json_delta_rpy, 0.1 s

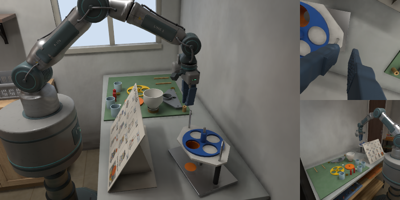R 678 -130 252, 0 -1 -100, -10 100 -1, 20. Base. Camera 404 -948 733, 12 86 -49, 99 -14 -1

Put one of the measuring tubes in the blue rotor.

{"arm": {"position": {"x": -8.8, "y": 26.0, "z": -7.0}, "rotation": {"roll": 0.1, "pitch": 0.0, "yaw": -1.5}}}
